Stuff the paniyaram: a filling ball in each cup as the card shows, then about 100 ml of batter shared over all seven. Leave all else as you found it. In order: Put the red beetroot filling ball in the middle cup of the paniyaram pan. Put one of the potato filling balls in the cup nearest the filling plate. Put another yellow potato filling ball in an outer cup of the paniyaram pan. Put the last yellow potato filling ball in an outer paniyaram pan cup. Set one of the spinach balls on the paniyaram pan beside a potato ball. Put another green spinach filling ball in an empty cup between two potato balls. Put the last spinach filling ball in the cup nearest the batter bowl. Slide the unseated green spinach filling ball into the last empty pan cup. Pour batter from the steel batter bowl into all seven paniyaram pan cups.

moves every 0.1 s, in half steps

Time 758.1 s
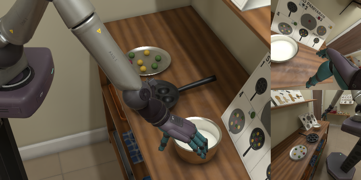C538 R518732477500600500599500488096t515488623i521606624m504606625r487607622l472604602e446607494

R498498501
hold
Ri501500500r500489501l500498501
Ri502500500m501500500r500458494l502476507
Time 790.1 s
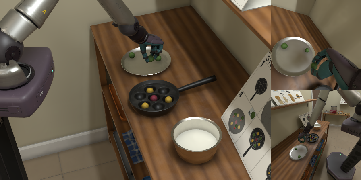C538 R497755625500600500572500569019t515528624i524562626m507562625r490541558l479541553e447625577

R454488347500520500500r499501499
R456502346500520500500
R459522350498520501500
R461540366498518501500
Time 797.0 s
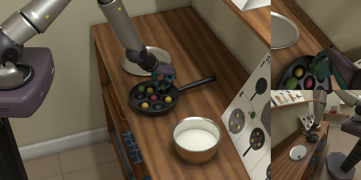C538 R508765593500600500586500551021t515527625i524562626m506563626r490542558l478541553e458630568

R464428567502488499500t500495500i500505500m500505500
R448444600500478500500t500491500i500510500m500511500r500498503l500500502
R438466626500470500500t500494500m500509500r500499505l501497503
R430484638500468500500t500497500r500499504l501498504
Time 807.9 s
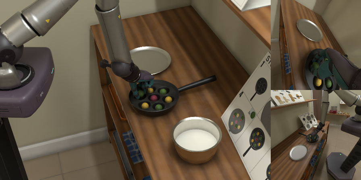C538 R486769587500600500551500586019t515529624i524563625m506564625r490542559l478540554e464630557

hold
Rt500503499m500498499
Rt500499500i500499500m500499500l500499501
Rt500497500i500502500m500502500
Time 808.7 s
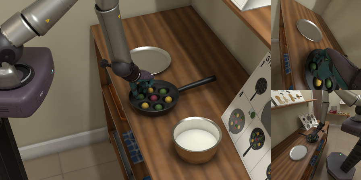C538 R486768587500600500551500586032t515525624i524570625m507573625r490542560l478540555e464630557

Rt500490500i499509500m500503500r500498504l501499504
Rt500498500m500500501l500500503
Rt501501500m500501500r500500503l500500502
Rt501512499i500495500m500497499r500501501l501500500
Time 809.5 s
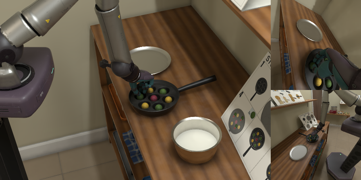C538 R486769587500600500551500586003t517545617i522563623m506564621r490540562l479539556e464630557

R498478499t498470508r500500502l500500502
R498456499t498473506
R499430496t499489501i500503501m500503501r500500502l500500502e473440474
R504406484504500499500t500500499l500500501e465420453
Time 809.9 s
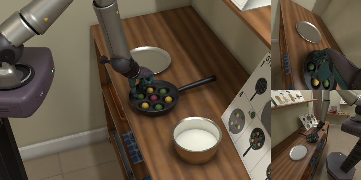C538 R486763587500600500551500586041t515518625i524574625m507573625r490540565l479539559e461624555

R510386466507500496500t500502500
R517386446513500493500t500502500
R520398435516500492500
R520422435516500492500
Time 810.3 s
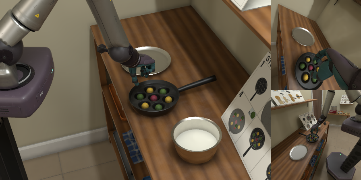C538 R488745580504600506551493586039t515520624i524574626m506574625r490540566l479539559e455610542

R517446446513500493500
R511466462509500496500
hold
hold
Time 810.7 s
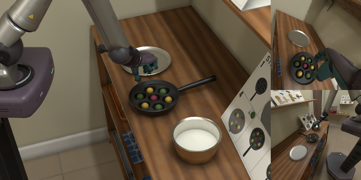C538 R491737573507599512551486585039t515520624i524574626m506574625r490540566l479539559e452606534

hold
hold
Rt500499500i500502500
Rt500493502i500509502m500505501r500499505l500500501
Rt500481502i499517502m499516502r499501524l501498514
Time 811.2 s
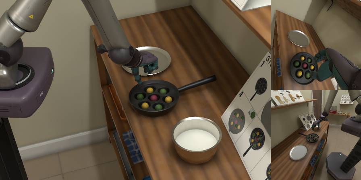C538 R491737573507599512551486585047t515516625i524579627m506576626r491539569l479539560e452606534

Rt500474499i498526499m498526501r497527550l499509538
Rt500476497i498523497m498526499r495559550l493541547
Rm498518498r498559531l491562530
Rr500543506l494552507
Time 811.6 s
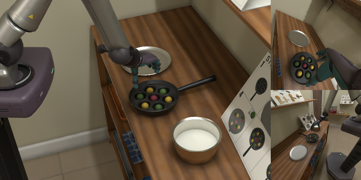C538 R491737573507599512551486585096t515489623i522605624m504605626r487594624l472586610e452606534

Rl499526495
Rt500499500m500501500r501508498l501511495
R500498492500502500500t500511501i499489501m500488500r500490499l501488503
R502498485501506498500l500490504
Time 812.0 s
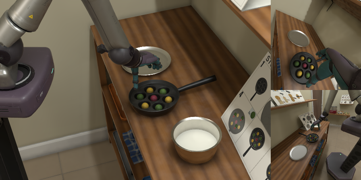C538 R491737572507599512551486585093t515492624i521599626m504600626r488599622l473593608e452606534

R508500469503512495500t500514501i500487500m500489500r500488500l500489504
R515502453504520493500i500489500m500488500r500488500l500492500
R522504434506530490500i500488500m500488500r500488500
R527506421507536488500i500488500m500488500r500488500
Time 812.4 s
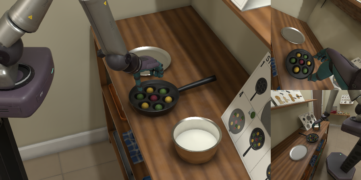C538 R495738565513598513561482577065t515504626i521584625m504585625r488584622l473580610e453606532

R529506412509540485500t500501498i500496500m500495500r500495500l499500499
R530506408509542485500t500508499i500495500m500495500r500496500
R532506407509544485500t500511500m500496500
R532508407509544485500t500503500m500498500
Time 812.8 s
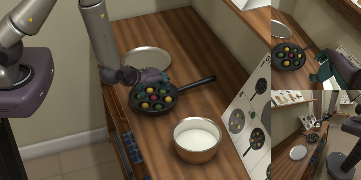C538 R500739550524596514576473559052t515512624i521578625m504579626r488579622l472580609e456609528

R534506407509544485500t501514499i500491499m500494499
R534506407509544485500t500504500i500498500m500498500
R532506407509544485500t501516498i500494499m500496499
R530510409509542485500t499497500i500505500m500502500e528536474
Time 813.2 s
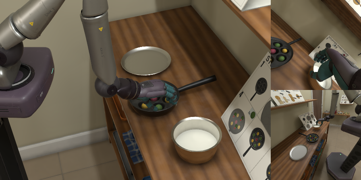C538 R506740534535593511585463537037t516522624i521573625m504575625r488578622l472580609e461614523

R531512413509542485500e529540476
R529516420509542485500
R525522429509538487500
R521528439506532490500
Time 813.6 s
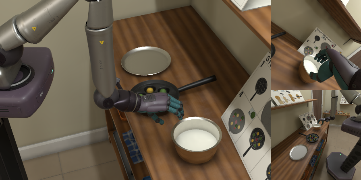C538 R512743521544590507588455515047t515516624i521578625m504577625r488578622l472580609e465621518

R517530452504520493500
R510530468
R504524483
R500514494499502498500
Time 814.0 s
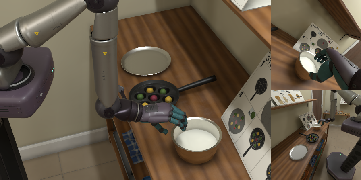C538 R514748516547588505588453509047t515516624i521578625m504577625r488578622l472580609e469628515

hold
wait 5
R498500501
hold
hold
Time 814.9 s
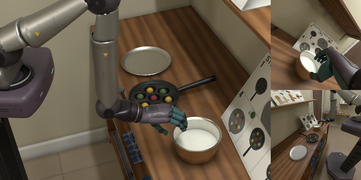C538 R514748516547588504588453508047t515516624i521578625m504577625r488578622l472580609e470629515

R496512501t500505500i500496500m500495500r500495500l500495500
R496526501
R497544503t500505500i500496500r500495500
R496556501t500504500i500496500m500495500r500495500l500495500
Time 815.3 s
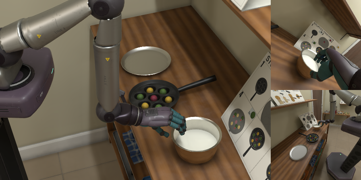C538 R514753516547588505588453508038t515520624i521574625m504573625r488573622l472576609e472633515

R496556501t500504500i500496500r500495500l500495500
R498550499i500496500m500496500r500495500l500495500
R498536499t500504500i500496500m500495500r500495500l500495500
R498524499t500504500i500496500r500495500l500495500
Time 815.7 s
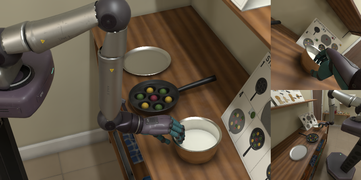C538 R513761516547588504588453508028t515525624i521568625m504567625r488567622l472569609e475642514

Rt500504500i500496500m500495500r500495500l500495500
R498506499t500504500i500496500m500495500r500495500l500499500
Rt500504500i500496500r500495500
Rt500504500i500496500m500495500r500495500
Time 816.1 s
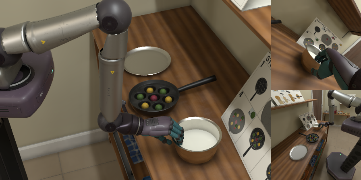C538 R514762516547588504588453509018t515529624i521564625m504561625r488561622l472570609e476643514

Rt500504500i500496500m500495500r500495500l500499500
Rt500504500i500496500m500495500r500499500
Rt500504500i500496500m500495500
Rt500504500i500496500m500495500
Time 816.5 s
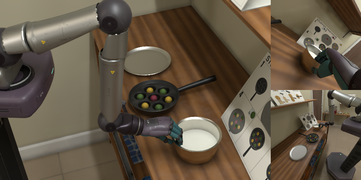C538 R514762516547588504588453509008t515534624i521559625m504556626r488560622l473570610e476644514

Rt500504500i500496500m500497500l500499500
Rt500504500i500496500m500500499
Rt500504500i500496500m500501499
Rt500504500i501500500
Rt500504500i500501500
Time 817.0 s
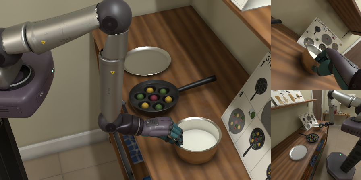C538 R514763516547588504588453508003t515539625i521556626m504556625r488560622l473570610e476644514

Rt500507497i500495498m500498499r500498499
Rt502520491i499486495m501494497r500496499l500498500
Rt504531483i499480491m501490495r500494498
R498494501t505533481i498480490m501490495l500497499
R498490501t505532482r501494498l500497499
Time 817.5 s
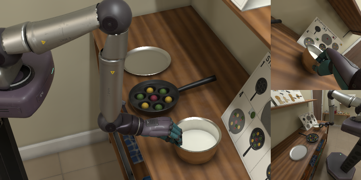C538 R513763516547588504588453509000t515542623i517554625m504555624r487558622l473569609e476644514

R499482498i502480491
R498476499t503531483l499498500
R499466498m500492496
R499458498
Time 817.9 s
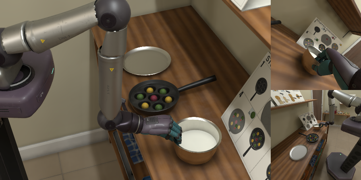C538 R513760516546589505588454508000t517542623i521555625m504554624r488556621l473567609e475640514

R500454500l500498500
R498452499
R498458499
R496468499
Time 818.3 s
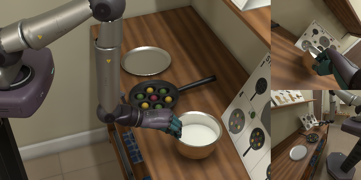C538 R513753516546589504588454508000t517542623i521555625m504553624r488556621l473566609e472633515

hold
Rt501531483l501498500
hold
R498494499500500494500
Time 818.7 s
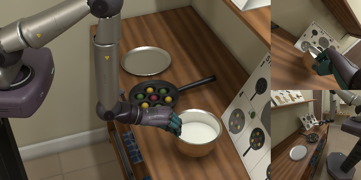C538 R513751516546589505588454508000t517542623i521555625m504553624r488556621l473566609e471631515

hold
hold
hold
hold
R497494503497498497500
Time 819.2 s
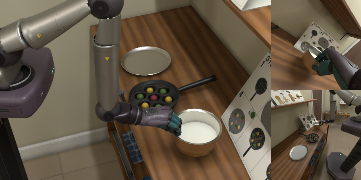C538 R513751516547588505588453508000t517542623i521555625m504553624r488556621l473566609e471632514

R494490508497494497500
R489488515495492495500t500531483i498478490
R487486522495488495500
R484484527492486494500
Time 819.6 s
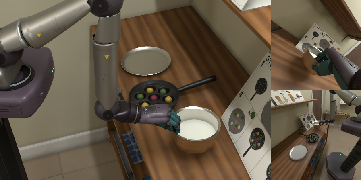C538 R512750518547588504587453513000t517542623i522555625m504553624r488556621l474566609e471631516

R482484534492482494500
R477482539490478492500
R475482546490476492500
R473480548487474491500
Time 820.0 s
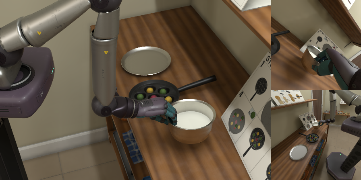C538 R509748525549587505584452525000t517541623i522554625m504553624r488556621l474566609e471630520

R472482551487472491500t499532482i497480490m500494497
R472484551487472491500
R472486553487472491500
R472488553485472489500
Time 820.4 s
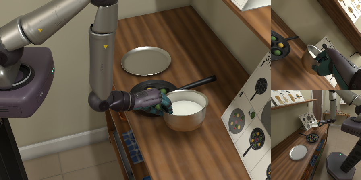C538 R505746534551586506577452542000t517541623i522554625m504553624r488557621l474567609e470628525

R472488553483474490500
R472490551482476488500
R471492549480476489500e495500551
R473496548480478487500
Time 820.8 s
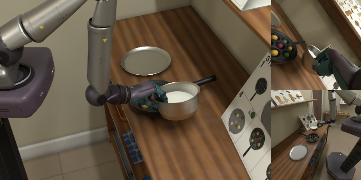C538 R501745543554584505567454558000t517541623i522554625m503553624r488557621l474567609e469627532

R473498548480478489500
R473498546482478488500
R474498544485480489500t499531483
R479500537487482489500
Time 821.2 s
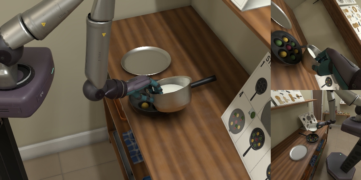C538 R498745551557582502557458571000t516541623i522554625m503553624r488557621l474567609e468628540

R480500534489486490500
R482500527490488492500
R485498522492490494500
R489498515494492493500
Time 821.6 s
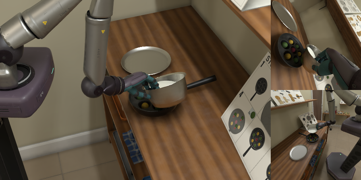C538 R495746556560580501550462578000t516541623i522554625m503554624r488557621l474568609e467628546

R492498510
hold
R495496503501498498500
hold
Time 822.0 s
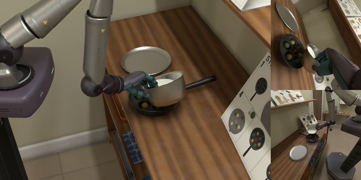C538 R495746557561579500548463580000t516541623i522554625m503554624r488557622l474568609e467629547

hold
hold
R498496499501502496500
R496496499498504494500
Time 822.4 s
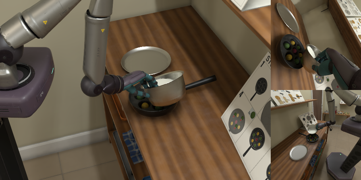C538 R494746558561579500548463580000t516541623i522554625m503554624r488557622l474568609e467629547

R496496499498506492500
R496494499496506491500
R498496499496506491500
R498496501496506491500
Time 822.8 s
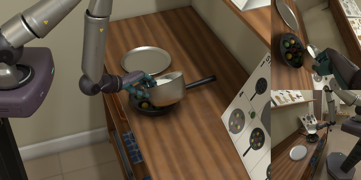C538 R494746557563577496549464579000t516541623i522554625m503554624r488557622l474568609e467630549

R498496501496504493500
R496494501496504493500t498531484r500495498l499497499
R496492501496502493500
R496492499496502493500
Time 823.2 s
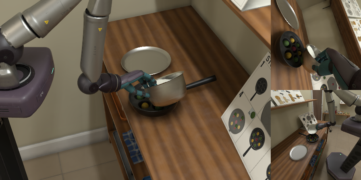C538 R494746558565575492550465579000t516541623i522554625m503554624r488558622l473568609e466630551

hold
R498494499
R498494501501500496500
hold
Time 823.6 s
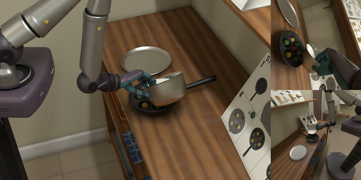C538 R494746558566574490550466580000t516541624i522554625m503554624r488558622l473568609e466630552

hold
hold
hold
hold
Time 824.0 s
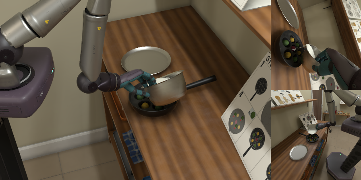C538 R494745558567574490550466580000t516541624i522554625m503554624r488558622l473568609e466630552

hold
hold
R498496499
hold
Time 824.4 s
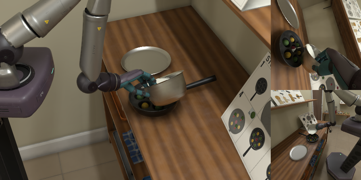C538 R494745558567574490550466580000t516541624i522554625m503554624r488558622l473568609e466630552

hold
R490496501
R480496503
R465496507
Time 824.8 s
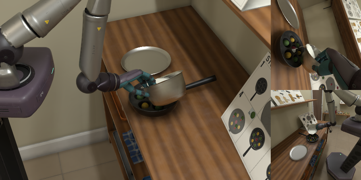C538 R493745558567574490549466580000t516541624i522553625m503554624r488558622l473568609e466630552

R454496508499500496500
R447496512
R447496512
R453496510
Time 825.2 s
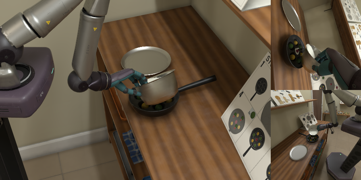C538 R486745560567574489549467580000t516541624i522553625m503554624r488558622l473568609e466633555

R465496507
R478496504
Rm501493497r501494497l499497500
R494496500
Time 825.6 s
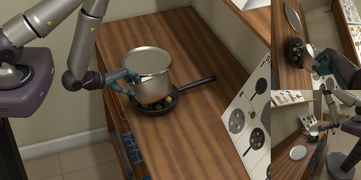C538 R482745561567573489549467580000t516541624i522553625m504554625r488558622l473569609e466634557

hold
hold
hold
R500496492
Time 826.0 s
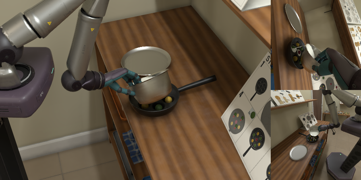C538 R481746561567573489549467580000t516541624i522553625m504554625r488558622l473569609e466635557

R504496483501500496500
R508496467
R511496456499500496500
R511496448
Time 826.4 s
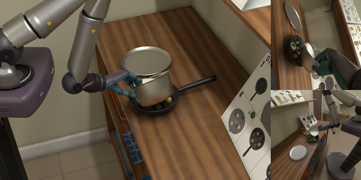C538 R483746557568573489549467581000t516541624i522553625m504554625r488558621l473569609e467635555

R513496447
R511496454
R507494465501500496500
R503494479
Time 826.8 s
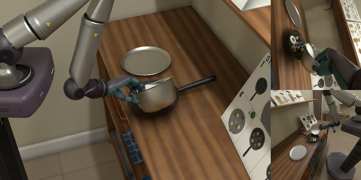C538 R485746549568573489549467581000t516541624i522553625m504554625r488558621l473569609e469636551

hold
hold
hold
R505496497
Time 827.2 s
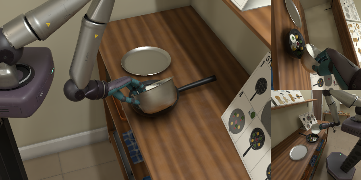C538 R485745548568572488549467581000t516541624i522553625m504554625r488558621l473569609e469636551

R515496494
R530496490499500498500
R541496489
R548496487
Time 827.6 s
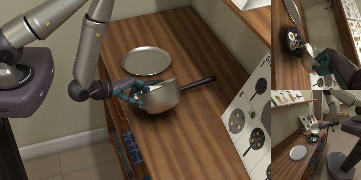C538 R490745547568572488549468581000t516541624i522553625m504554625r488558621l473569609e469634550

R550494485501500496500
R542494487
R530494490
R517496494
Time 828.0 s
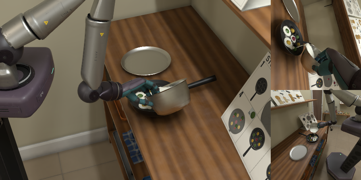C538 R497745545568572488548468581000t516541624i522553625m504554625r488558621l473569609e468632548

hold
hold
hold
R503496505
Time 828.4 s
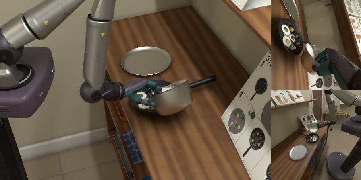C538 R499745545568572488548468581000t516541624i522553625m504554625r488558621l473569609e468632548

R509494512
R521494524501500496500
R529494532
R534496537
